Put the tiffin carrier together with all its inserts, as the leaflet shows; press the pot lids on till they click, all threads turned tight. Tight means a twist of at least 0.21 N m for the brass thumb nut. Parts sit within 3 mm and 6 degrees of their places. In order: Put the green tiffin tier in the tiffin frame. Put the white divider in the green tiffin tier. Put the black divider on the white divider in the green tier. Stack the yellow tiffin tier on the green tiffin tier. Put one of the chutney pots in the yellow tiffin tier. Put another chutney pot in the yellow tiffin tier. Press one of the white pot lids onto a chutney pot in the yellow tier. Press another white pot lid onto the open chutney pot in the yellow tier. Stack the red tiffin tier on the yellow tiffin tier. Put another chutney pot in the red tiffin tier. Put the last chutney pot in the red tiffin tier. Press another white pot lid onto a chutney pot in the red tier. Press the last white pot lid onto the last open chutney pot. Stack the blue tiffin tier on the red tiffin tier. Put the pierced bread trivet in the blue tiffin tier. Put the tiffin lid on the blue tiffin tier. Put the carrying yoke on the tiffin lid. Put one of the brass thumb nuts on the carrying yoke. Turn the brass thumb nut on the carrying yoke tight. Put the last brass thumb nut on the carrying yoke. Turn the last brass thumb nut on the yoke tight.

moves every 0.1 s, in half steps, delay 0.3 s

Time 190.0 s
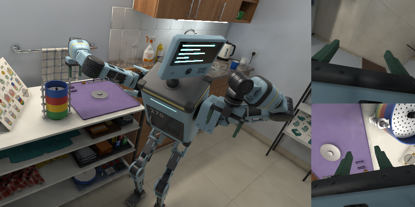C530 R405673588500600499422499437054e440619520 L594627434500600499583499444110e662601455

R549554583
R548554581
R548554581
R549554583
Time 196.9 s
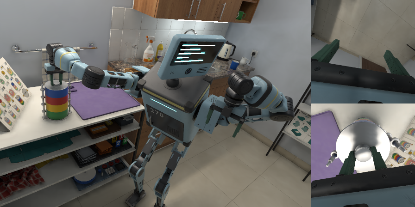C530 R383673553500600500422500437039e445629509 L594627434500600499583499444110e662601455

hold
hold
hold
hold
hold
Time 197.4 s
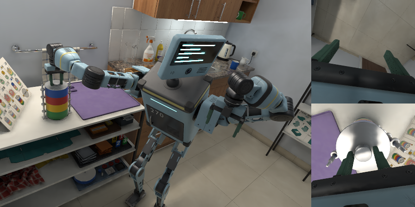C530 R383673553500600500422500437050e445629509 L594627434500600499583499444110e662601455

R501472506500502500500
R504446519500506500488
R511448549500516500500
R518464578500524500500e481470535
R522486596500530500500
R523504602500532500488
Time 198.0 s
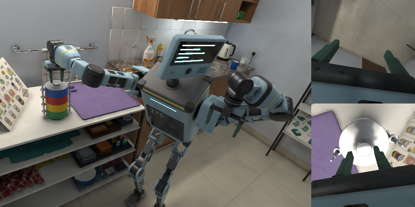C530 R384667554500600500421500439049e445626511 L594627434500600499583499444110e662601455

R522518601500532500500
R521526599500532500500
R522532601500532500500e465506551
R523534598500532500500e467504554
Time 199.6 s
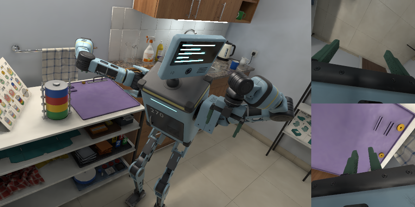C530 R404685639500600499404500529026e422631564 L594627434500600499583499444110e662601455

R521536599500532500500
R523534598500530500500
R523534598501532502500
R520534597501532502500
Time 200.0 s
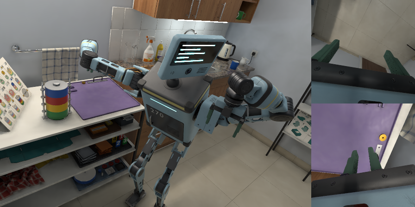C530 R409692660500600499414500551026e423637585 L594627434500600499583499444110e662601455

R518534589501528502500
R515538572503522501500
R508540542503514501500
R503538512
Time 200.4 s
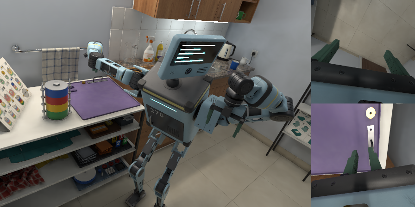C530 R415700682500600499429501571026e431645607 L594627434500600499583499444110e662601455

R497524499
hold
hold
hold
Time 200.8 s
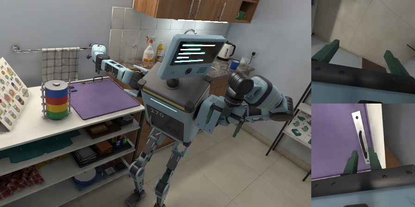C530 R417709692500600500438500578026e438651618 L594627434500600499583499444110e662601455

R500516500
R501532497500498500500
R501534497
R499528498
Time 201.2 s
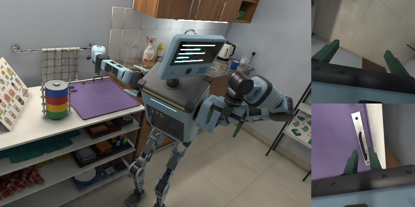C530 R417710692499600500438500578026e438651618 L594627434500600499583499444110e662601455

R500524500
R500520500
R501512502
hold
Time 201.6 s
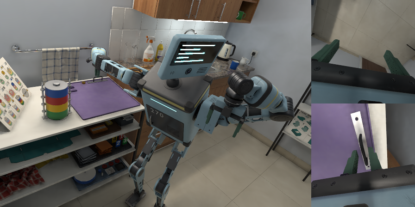C530 R417716691500600500437500578026e438652618 L594627434500600499583499444110e662601455

R500500500
R500500500500500500474
hold
R500500500
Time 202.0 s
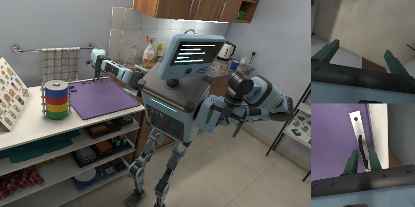C530 R417719691499600500437500578026e439652618 L594627434500600499583499444110e662601455

hold
hold
hold
R498474492
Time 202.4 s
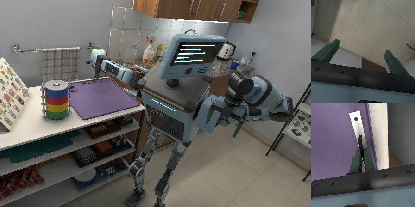C530 R417719691500600500437500578007e439652618 L594627434500600499583499444110e662601455

R495448480
R488438452
R483444424
R478446411e456444405
R478450408
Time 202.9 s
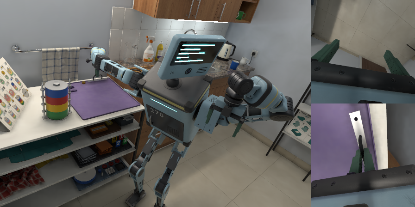C530 R416714689499600500437499578007e436650615 L594627434501600499583499444110e662601455

R480450407
R481450409
R478450408
R478450408
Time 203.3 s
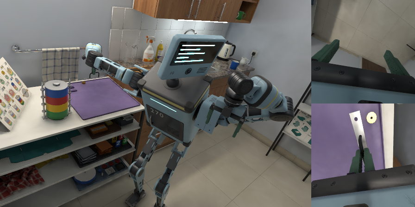C530 R412702672499600500437499577007e426639596 L594627434501600499583499444110e662601455

R479450410e498468418
R479450410e503468419
R478450408e507476417
R479450410e510480422
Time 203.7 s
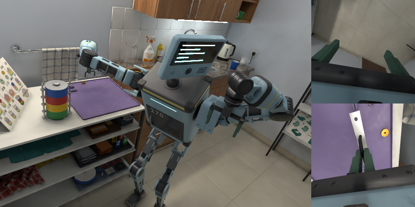C530 R407691652499600500437499577007e423632576 L594627434501600499583499444110e662601455

R477450409e515480424
R478450411
R478450408
R479450410
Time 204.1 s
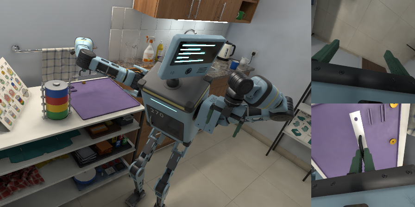C530 R402681632499600500437500577007e424626558 L594627434501600499583499444110e662601455

R479450410e525482441
R479452413
R478450411
R479452410e530484452
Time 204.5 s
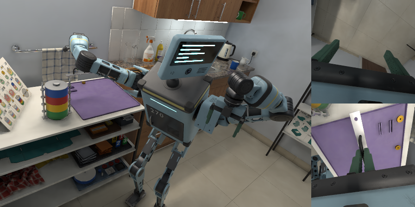C530 R397670612500600500437500577007e428623542 L594627434501600499583499444110e662601455

R478450408e540462458
R479452410e538462466
R478456408498500501500
R477466407e530486468
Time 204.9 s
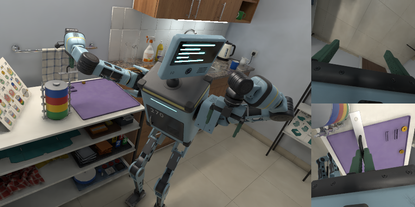C530 R391658590500600500437500577007e436617528 L594627434501600499583499444110e662601455

R475478403e534480471
R477486402e528490472
R479498410e519506473
R482512422e511516475
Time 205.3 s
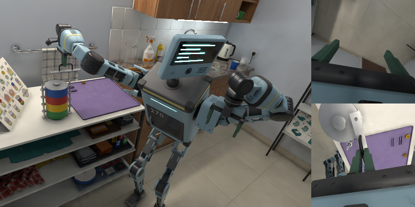C530 R387650572500600500437500578007e441614522 L594627434501600499583499444110e662601455

R488528456e505520481
R497534488e501520486
R500524500e499510494
hold
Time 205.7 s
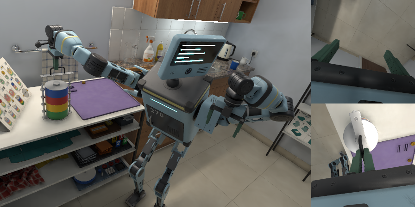C530 R381650551500600500437500577007e446616515 L594627434501600499583499444110e662601455

hold
R501498502
hold
R501502502
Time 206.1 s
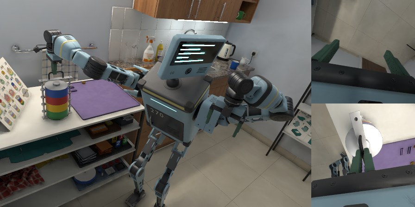C530 R381655551500600499437500577007e446617514 L594627434500600499583499444110e662601455

R500506500
R500510500
R500510500
R500510500
R500510500
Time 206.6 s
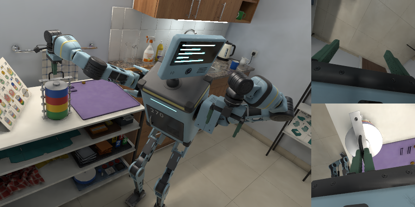C530 R381655551500600499437500578007e446618514 L594627434500600499583499444110e662601455

R500510500
R500510500
R500510500
R500510500
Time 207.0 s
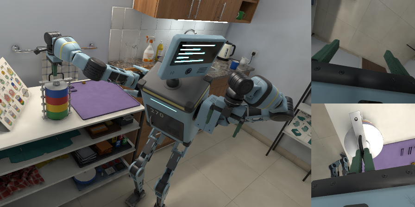C530 R381658551500600499437500578007e446619513 L594627434500600499583499444110e662601455

hold
hold
hold
R502500499500502500513
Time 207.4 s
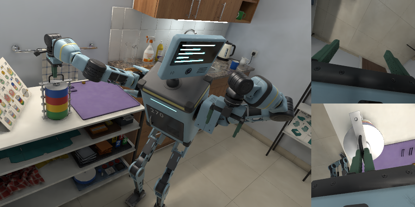C530 R381660551500600499437500577007e446620513 L594627434500600499583499444110e662601455

hold
R500500500
hold
hold
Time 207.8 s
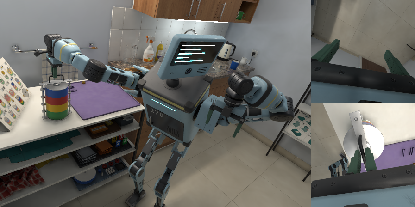C530 R381660551500600499437500578019e446621512 L594627434500600499583499444110e662601455

hold
R499472510500494500500
R498450524502488499507
R497458550500478500500e486468536
R496480572500468500506e480470544
R494492585500464500500e476476549
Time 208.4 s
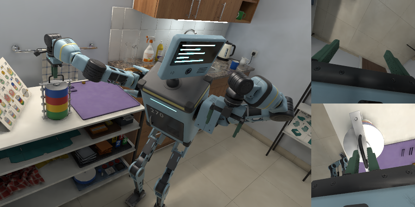C530 R381658552500600499436500577020e446620513 L594627434501600499583499444110e662601455

R494500585500462500504e474482550
R495508582500462500500e476486549
R494514580500464500500e477490548
R495520577502464499500e477494548
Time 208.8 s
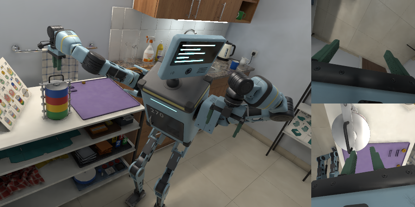C530 R380652566500600500421500561033e442613523 L594627434500600499583499444110e662601455

R494528576502462499503
R494536573500462500500
R495542570501462502500
R496546568501462502500
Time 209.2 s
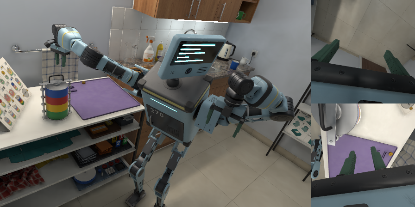C530 R380655584500600500407500537037e437611534 L594627434500600499583499444110e662601455

R496548568500464500500e481506551
R496550568500464500500
R496550568500462500500
R496550568500462500500
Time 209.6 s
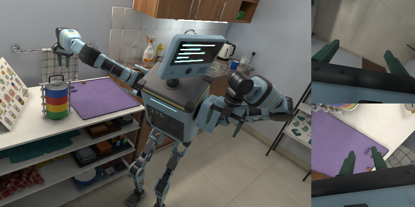C530 R379665601500600500400500505040e431613547 L594627434500600499583499444110e662601455

R495550566501462502500e477532551
R496550568501462502500e478538550
R495550566500464500500e484532559
R494552569500464500500e489528564
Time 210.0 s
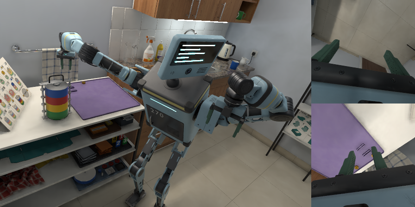C530 R378675614500600499402500480040e428616556 L594627434500600499583499444110e662601455

R494550569501462502500e491528568
R496550568501462502500e494536564
R496550568500464500500e495550566
R496550568500464500500
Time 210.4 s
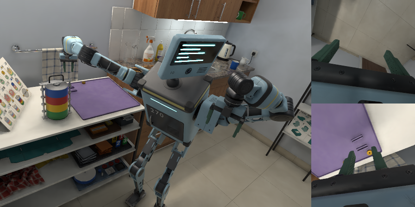C530 R377687631500600500413500450040e424625573 L594627434500600499583499444110e662601455

R495550566500464500500
R496550560501466502500
R497550553501470502500
R497548530500482500500
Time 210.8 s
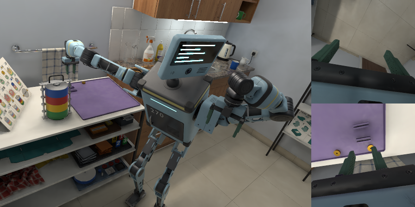C530 R376698646500600499431500428040e424635589 L594627434500600499583499444110e662601455

R499542510
R498524501501500502500
R500508500
hold
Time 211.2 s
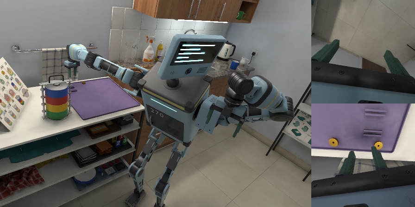C530 R376709655501600499445500417040e427643599 L594627434500600499583499444110e662601455

hold
B501500500
B509497498
B524493494
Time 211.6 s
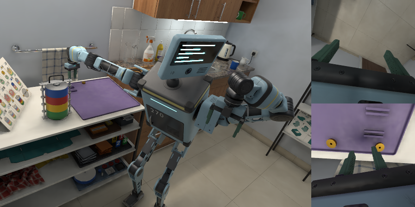C530 R376711655500600500444500417040e427643598 L594627434500600499583499444110e662601455

B537489490
B543487488
B539489490
B526493493
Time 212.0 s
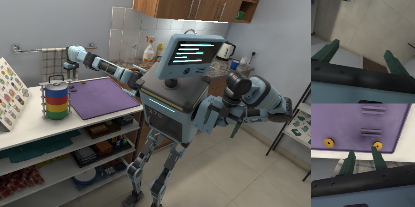C530 R373711653499600500443499418040e424643596 L588626430500600499582499443110e658601451

R508498505
hold
hold
hold
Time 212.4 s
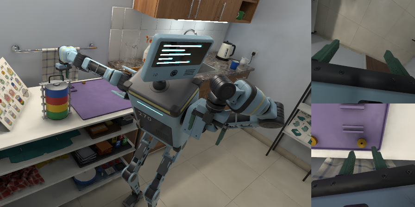C530 R363711647500600500441500419040e412643590 L571627418501600500581499441110e641601437

hold
hold
hold
R500526500
